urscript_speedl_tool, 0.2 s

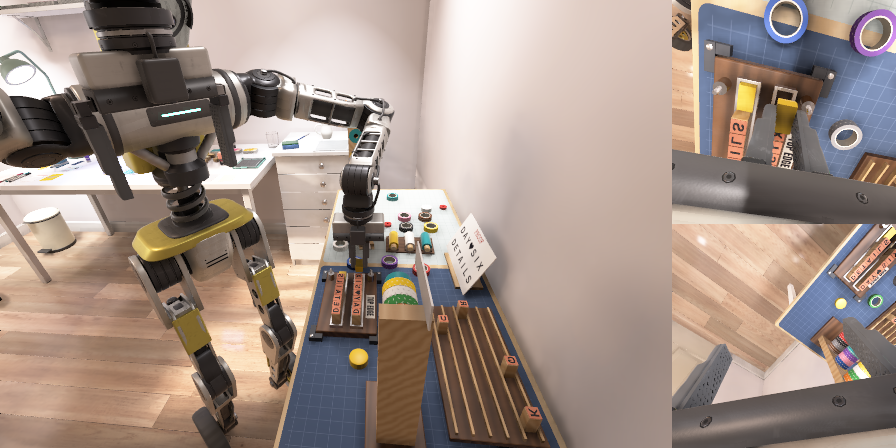R -186 116 336, 0 100 0, 70 0 71, 110. L 31 449 583, 0 100 0, 99 0 -11, 17. Base. Camera 526, -3 51 86, 100 5 0

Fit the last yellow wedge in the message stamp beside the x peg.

speedl(in_tool([0.000, 0.000, 0.000, 0.00, 0.00, 0.00]), a=5) # right
rq_move(0) # right
speedl(in_tool([-0.014, 0.000, 0.060, 0.00, 0.00, 0.00]), a=5) # left
rq_move(255) # left
set_base([0.000, 0.000, 0.00])
